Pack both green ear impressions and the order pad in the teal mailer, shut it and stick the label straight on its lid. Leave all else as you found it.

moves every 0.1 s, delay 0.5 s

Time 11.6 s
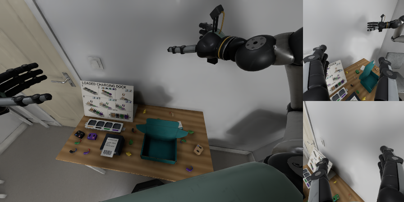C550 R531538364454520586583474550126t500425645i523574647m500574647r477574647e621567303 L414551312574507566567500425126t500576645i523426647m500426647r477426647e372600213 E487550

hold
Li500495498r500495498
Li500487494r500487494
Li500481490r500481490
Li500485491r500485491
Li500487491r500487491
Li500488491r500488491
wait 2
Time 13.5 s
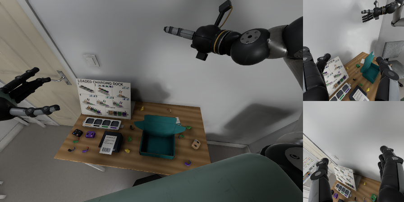C550 R530538365454520586579554530126t500425645i523574647m500574647r477574647e627558298 L417566311581517557555514418112t500566645i523397629m500437647r477397629e370597210 E486550

R500499500474511548500 L509533500502508512500t500492499m500511491
R501499500474511548500 L509533500502508512500t500492500m500511488
R501499499475511547500 L509532499502508512500t500491497m500505493
R502502498476511544500t500501500i500499500m500499500r500499500 L510532498502508512500t500491494m500504493
R503517499479510527500t500505500i500495500m500495500r500495500e500494502 L511532498501508512500t500491491m500503495
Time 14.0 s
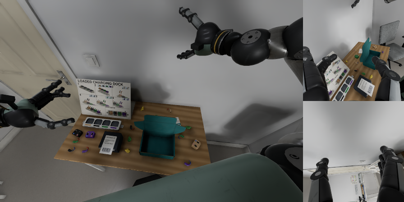C550 R530538365454520586505598480126t500425645i523574647m500574647r477574647e628558297 L421585311584532544536527411085t500556645i523397629m500453647r477397629e364586208 E486550

R505533501481507509500e501487501 L512532499501507512500t500491489
R506540503483506500500t500503501i500499500m500499500r500499500e499487504 L512531499501507512500t500495493
R507542503483506498500t500509502i500496501m500496501r500496501e498487505 L513533499501507513500t500497495e502505519
R507541502483506499500t500500499i500501500m500501500r500501500e497488505 L513532499501506513500t500498497e501502519
R507542502483506499500t500504501i500497501m500497501r500497501e496490506 L514532498500506513500t500498497e501501520
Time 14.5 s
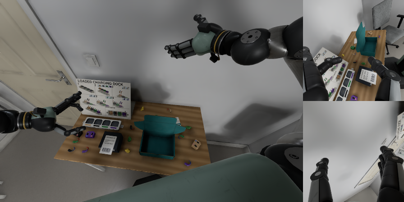C550 R530540365454522586429550450126t500425645i523573647m500573647r477573647e628557297 L426604311581549532515536408059t500543642i523397629m500467633r477397629e361581214 E486550

R507542502483506499500t500497498i500501499m500501499r500501499e495491507 L514530498500506513500t500500503i500501500m500503499r500501500e503503522
R506543502483506499500t500501500i500499500m500499500r500499500e494492508 L514529499500506513500t500501502i500500499m500499500r500500499e504504524
R506545502483506498500t500506501i500497500m500497500r500497500e493495510 L513529499500505513500t500499499i500499499m500499500r500499499e504502525
R506546501483506498500t500498499i500501499m500501499r500501499e492497511 L512528499500505514500e504500525
R505547500484507499500e491499511 L511526499500505513500e506500527
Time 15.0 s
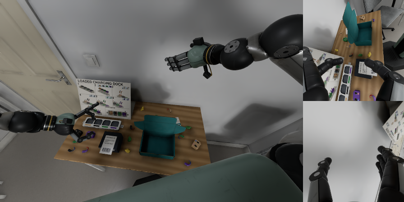C550 R534563367464548580422531446118t500432646i523568647m500568647r477568647e627550299 L433622311572566523494539408048t500535630i523397629m500468631r477397629e361582224 E486550

R505550499484507499500e490501512 L511525499500506513500e507501528
R504551498484507499500i500501500m500501500r500501500e488507514 L510523499500506513500e508502528
R503549498485507498500e487510515 L508522499500506513500e510501529
R503550497485507498500t500499500e487507514 L508522499500506513500e511500529
R503551497486507499500e487507514 L508521499501505514500e512500529
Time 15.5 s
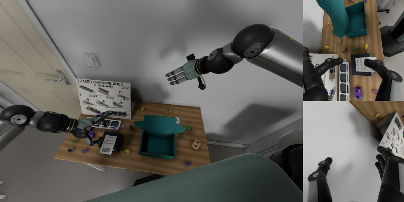C550 R537588368474572564416516448116t500433646i523567647m500567647r477567647e624548303 L439639310556582516475534409047t500533630i523397628m500468630r477397628e364583237 E486550

R502550496488507499500 L507520499501505513500e513498530
R501550495488507498500 L507519499500506513500e515499531
R500550494488507498500 L506518499500506513500e517497532
R500550494489507498500 L505518499500506513500e518496532
R500550493490507498500 L505518499500506513500e520495532
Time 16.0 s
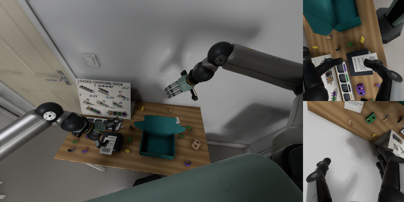C550 R539620367484590542409503458121t500430645i523569647m500569647r477569647e618551310 L444654310533594510456525414047t500533629i523397629m500468630r477397629e369583252 E486550

R499550492491507498500 L505517499501506513500e523495532
R499550492491506498500 L505516499501506513500e525495532
R499551491491506498500 L504516499500506512500e525494530
R498549492491507498500 L502509499500503508500
R498546492492507498500
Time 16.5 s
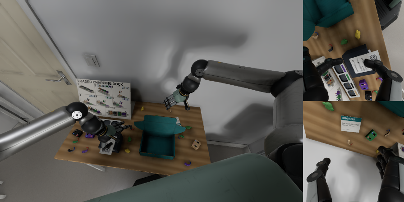C550 R540645365491597524405499469122t500430645i523569647m500569647r477569647e609561316 L446663310513599507443514419047t500533629i523397629m500468630r477397629e377581268 E486550

R498529493
R499507497499501500500
R500499498500500500500
hold
hold
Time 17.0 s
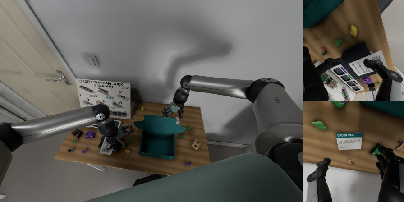C550 R539673360497600507402499482122t500430645i523569647m500569647r477569647e597573320 L447671310495600507435502424047t500533629i523397629m500468630r477397629e386580279 E486550

R500499500
R499498500
hold
hold
hold
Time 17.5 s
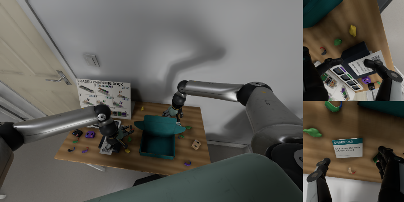C550 R539678360498600505401499484122t500430645i523569647m500569647r477569647e596575321 L447671310495600507435502424047t500533629i523397629m500468630r477397629e387580280 E486550

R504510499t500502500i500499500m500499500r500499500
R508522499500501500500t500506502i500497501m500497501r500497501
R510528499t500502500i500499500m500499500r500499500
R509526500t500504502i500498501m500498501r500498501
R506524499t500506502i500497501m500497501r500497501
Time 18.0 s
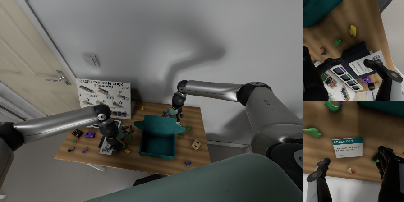C550 R539678360498600505401499484122t500430645i523569647m500569647r477569647e596574321 L447671310495600507435502424047t500533629i523397629m500468630r477397629e387580279 E486550

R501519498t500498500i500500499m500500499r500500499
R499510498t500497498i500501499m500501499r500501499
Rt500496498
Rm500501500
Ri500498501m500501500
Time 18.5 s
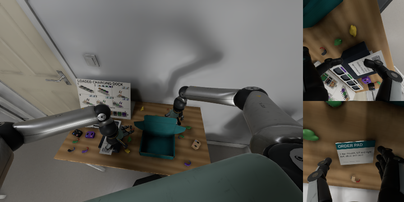C550 R543691360498600505401499484114t500434646i523566647m500566647r477566647e595580319 L447671310495600507435502424047t500533629i523397629m500468630r477397629e386580279 E486550

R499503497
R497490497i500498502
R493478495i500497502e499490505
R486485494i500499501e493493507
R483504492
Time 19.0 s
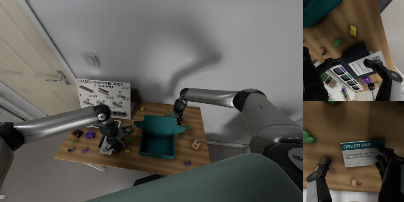C550 R543693361495600504401496484117t500432645i523568646m500567646r477567647e595581319 L447671310495600507435502424047t500533629i523397629m500468630r477397629e386580280 E486550

R487516493i500501499
R495517497
R500511499
Ri500498501m500499500
hold
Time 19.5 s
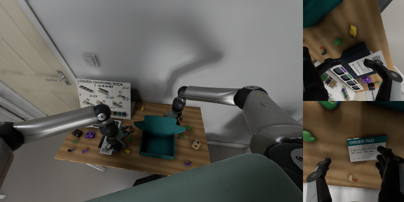C550 R538689358498600505401498484119t500432645i523566647m500568646r477567647e594579320 L447671310495600507435502424047t500533629i523397629m500468630r477397629e387580280 E486550

Ri500497502
R501505499t500502500i500494502m500496501r500498500
R504502502499500495500t500505500i500491501m500493500r500495500
R510499506497501492500i500492501r500495500
R524499513498505493500i500492501m500493501r500494500
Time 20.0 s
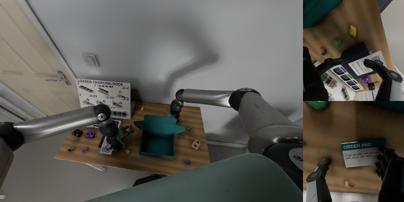C550 R537693358495600504401496484119t500431645i523569645m500568646r477567646e592582320 L447671310495600507435502424047t500533629i523397629m500468630r477397629e386580280 E486550

R536501517499509496500t500502500i500494501m500495501
R543502517500513497500
R543502517500516498500t500502500
R543502518500518498500t500502501i500494502m500494502r500497501
R540502516500519498500t500507502i500491502m500491502r500495501
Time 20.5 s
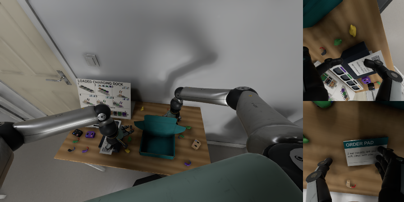C550 R541692361500600500401500486111t500436645i523565646m500564646r477565646e590581322 L447671310495600507435502424047t500533629i523397629m500468630r477397629e387580280 E486550

R539501511501520497500t500511502i500487502m500492501r500493501
R536501504501519498500r500495501
R534499499500519499500t500496499i500502500m500503500r500504500
R535499496500520499500t500493498m500505499
R533500496500519499500m500505499r500505499
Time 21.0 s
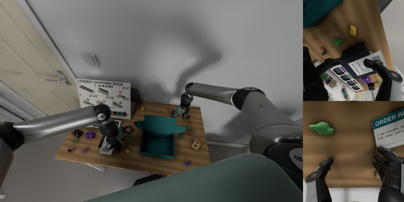C550 R562692371501600499401501515103t500439646i523563646m500559647r477558647e595580319 L447671310495600507435502424047t500533629i523397629m500468630r477397629e386580280 E486550

R532500496500519499500e508497495
R531499496500519499500m500501500
R529499496500519499500i500501499m500499500r500499500
R528500496500519500500r500498501
R528500495500519500500
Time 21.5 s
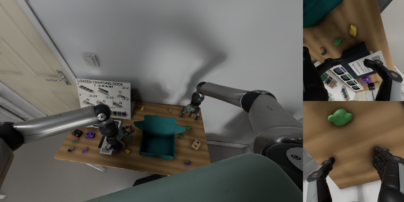C550 R581692371502600499413502549103t500440646i523559647m500560647r477562647e602580315 L447671310495600507435502424047t500533629i523397629m500468630r477397629e386580280 E486550

R528499495500519499500
R525499495500517499500i500499501r500498500
R515500497500511500500r500497500
R505500499r500496500
hold
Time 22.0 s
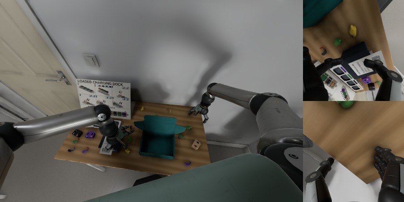C550 R597693370501600498436502577104t500439645i523561646m500560646r477562646e608579310 L447671310495600507435502424047t500533629i523397629m500468630r477397629e386580279 E486550

R499499498499500499500
hold
hold
R491482497499496500500t500498500i500501500m500501500r500500501
R481467496499491500500t500494500i500505500m500505500r500505501
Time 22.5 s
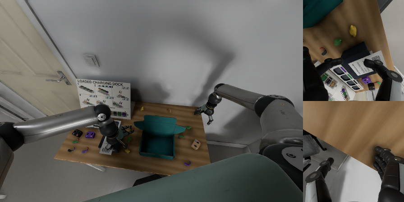C550 R604693369500600499450502586104t500439645i523560647m500560646r477560646e610579309 L447671310495600507435502424047t500533629i523397629m500468630r477397629e386580279 E486550

R471472495499486501500t500491500i500508500m500508500r500509500
R463487492498483502500
R460494492498482502500
R459495492498481502500r500502500
R460495492498481502500
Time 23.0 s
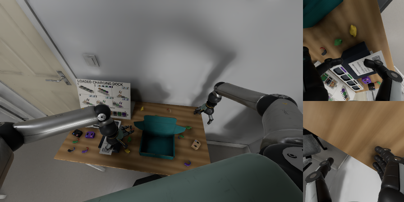C550 R599684368501600497442503582110t500435645i523564647m500563646r477563647e612576308 L447671310495600507435502424047t500533629i523397629m500468630r477397629e386580279 E486550

R459495492498481502500e485500513
R460495491499481502500e485498514
R460495492499481502500e483501513
R460495492498481502500
R460495492498482502500
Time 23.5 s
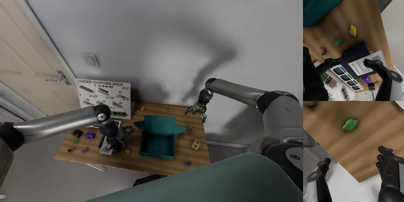C550 R580682364499600494420503560121t500430645i523569647m500568646r477569647e610576311 L447671310495600507435502424047t500533629i523397629m500468630r477397629e386580279 E486550

R460495491498481502500
R459495492498481502500
R460495492499481501500
R459495492499481502500e472497516
R460495491498481502500e470493517
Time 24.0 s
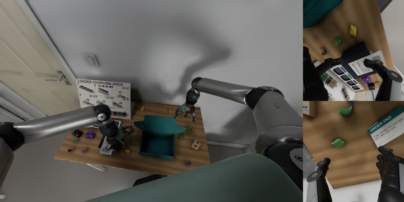C550 R559680360498600490404501528121t500429645i523569647m500568646r477569647e601576317 L447671310495600507435502424047t500533629i523397629m500468630r477397629e386580279 E486550

R464495493498483501500e470496514
R477497495499489501500e480499508
R492499497
hold
hold
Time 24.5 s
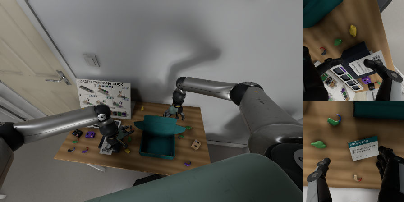C550 R535677356499599486401498489121t500429645i523569647m500568646r477569647e588575324 L447671310495600507435502424047t500533629i523397629m500468630r477397629e387580279 E486550

hold
hold
R499499498
hold
hold
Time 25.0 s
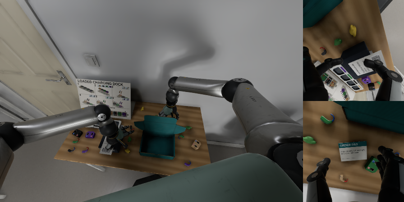C550 R531677355500599486402497482121t500429645i523569647m500568646r477569647e584575326 L447671310495600507435502424047t500533629i523397629m500468630r477397629e387580279 E486550

hold
R501511496499500500500t500502500m500498500
R501522493498500500500t500506501i500498500m500496501r500498500
R501527491498499500500t500501500i500499500m500499501r500499500
R501526492498499500500i500499500r500499500
R500525494m500501500
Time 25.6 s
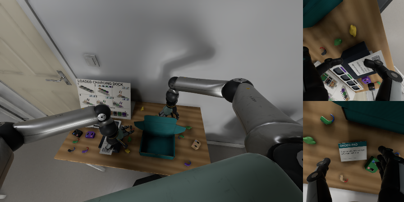C550 R531677355500599486402497483121t500429645i523569647m500568646r477569647e584575326 L447671310495600507435502424047t500533629i523397629m500468630r477397629e387580279 E486550

R500519498
R500511498
hold
Rt500501500
Rt500502500
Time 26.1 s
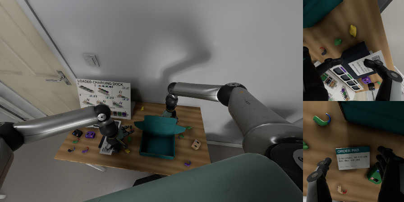C550 R532690352500598482402497482118t500432645i523567647m500567647r477567647e579582325 L447671310495600507435502424047t500533629i523397629m500468630r477397629e387580279 E486550

Rt500503500i500499500m500499500r500498500
Rt500506501i500495500m500496500r500495500
Rm500496500r500494500
Rt500507501i500496500m500496500r500493501
Ri500496500m500496500r500492501
Ri500496500m500496500r500492501
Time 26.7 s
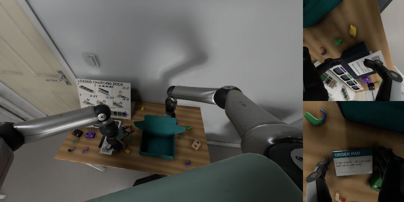C550 R531693352500599483402497482119t500430644i523567647m500567647r477568646e579583325 L447671310495600507435502424047t500533629i523397629m500468630r477397629e387580280 E486550

Rr500492501
Rt500507501m500498500r500492501
hold
Rt500507501
Rt500505502r500496502
Rt500507502i500498500m500498500r500494502
Rt500510502i500496500m500496500r500492502
Rt500512502i500495500m500495500r500490501
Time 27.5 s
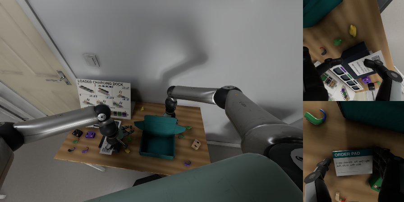C550 R531693352500599483402497482107t500434644i523558647m500558647r477563646e579583325 L447671310495600507435502424047t500533629i523397629m500468630r477397629e387580280 E486550

R503502499500501500500t500513502
R517503505504502500500t500512502r500490502
R532503512508505500500t500506501r500494501
R541504517509509500500t500501500
R542504519507512500500i500501500m500497501r500495501
R540504520505514499500t500499500m500497501r500496501
R537504521504517498500r500497501
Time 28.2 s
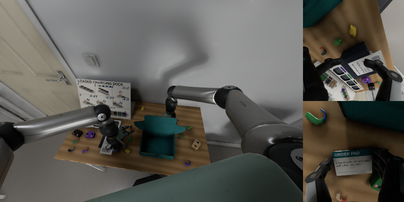C550 R534693353500599486402498483097t500441645i523554647m500556646r477559646e582583324 L448671310495600507435502424047t500533629i523397629m500468630r477397629e387580280 E486550

R535504519503519497500m500497501r500498500
R535505515503519497500t500499500r500497500e506499498
R535505510502519497500i500497501
R534504505501519497500
R533505501500519497500
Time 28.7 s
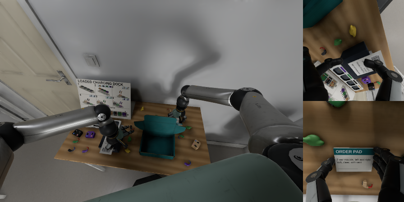C550 R554693366498600498400498508100t500441645i523558646m500558646r477558647e594581320 L447671310495600507435502424047t500533629i523397629m500468630r477397629e387580280 E486550

R533505499500520497500
R534505499500520497500
R534505499499519497500r500499500
R533505499499519497500
R533505498499520497500
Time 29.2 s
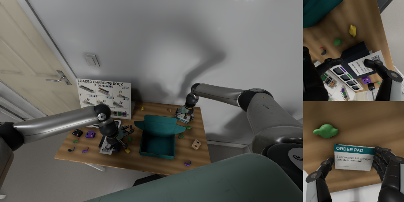C550 R568693370497600500407498538101t500441645i523559646m500559646r477557646e600580317 L447671310495600507435502424047t500533629i523397629m500468630r477397629e387580280 E486550

R532505498499520497500
R532505498499519497500
R533505498499519497500
R531505498498519498500
R521505497498512498500
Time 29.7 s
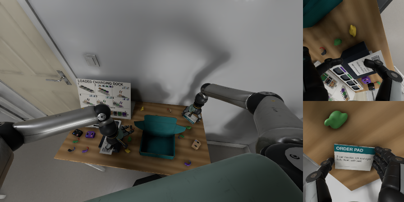C550 R584692371498600501426498567101t500440645i523559645m500559646r477557646e606580313 L447671310495600507435502424047t500533629i523397629m500468630r477397629e387580280 E486550

R510505497
hold
hold
R502504497498504497500i500497501m500498500
R502504498498508497500i500499500m500499500
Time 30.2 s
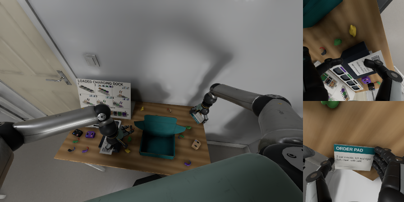C550 R597692372497600501448497586101t500440645i523559645m500559646r477557646e609580310 L447671310495600507435502424047t500533629i523397629m500468630r477397629e387580280 E486550

R502503499498509498500i500501500m500501500r500501500
R501502499498509498500t500499500
R500502499498509498500t500498500i500503500m500501500r500502500
R500501499498508498500m500501500
R501502499t500496500i500506500m500504500r500504500
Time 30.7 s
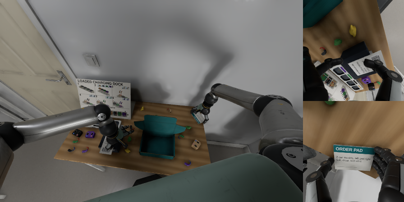C550 R597692372498600502453497588101t500440645i523558645m500559646r477557646e609580310 L447671310495600507435502424047t500533629i523397629m500468630r477397629e387580280 E486550

R500503499499502498500t500494500i500507501m500505500r500506500
Rt500494499i500504501m500503500
Rt500503500i500494502m500496501r500498501
Rt500504500i500496501m500498501r500498501
Rt500508501i500496501m500496501r500496501
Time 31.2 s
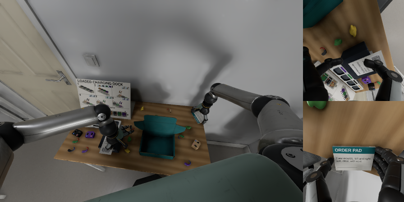C550 R597693372499600501465499594108t500437645i523563645m500562646r477560646e608581310 L447671310495600507435502424047t500533629i523397629m500468630r477397629e386580280 E486550

Rt500511501i500495501m500495501r500494501
Rt500511501m500495501r500494501
R502503497499496500500
R505503497499491500500t500508501i500496501r500495501
R507503496499489500500t500506501i500495501m500496501r500495501
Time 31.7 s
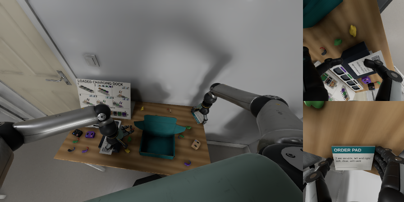C550 R597693372500600501465499594109t500436645i523563646m500563647r477561646e608581310 L447671310495600507435502424047t500533629i523397629m500468630r477397629e387580280 E486550

R507503496499489500500t500502501i500496501r500496501
R507503496499489500500
R507503496499489500500
hold
R502503496498497499500t500504501
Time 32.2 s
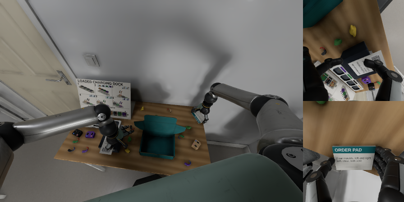C550 R599693372500600501456499590102t500442645i523562647m500561647r477560647e608580310 L447671310495600507435502424047t500533629i523397629m500468630r477397629e387580280 E486550

Rt500505501i500495501r500494501
Rt500506501i500494501m500495501
R500502496499501499500t500504501i500495501m500496501r500495501
R500498497500504500500t500501500i500499500m500499500r500498500e500497501
R501494498502506502500t500497499i500501500m500501500r500499500
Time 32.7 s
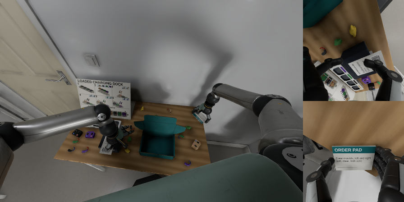C550 R601693372499600501444498583103t500441646i523562647m500562647r477560647e609580310 L447671310495600507435502424047t500533629i523397629m500468630r477397629e387580280 E486550

R504493497507505505500t500503500i500497500m500498500r500498500
R508494494511502507500t500507501i500495501m500496501r500496501
R509497492514501508500t500508501i500495501
R508500493515500509500t500497499i500499500m500500499r500499500
R508502496514500509500t500498499i500497499m500498499r500497499
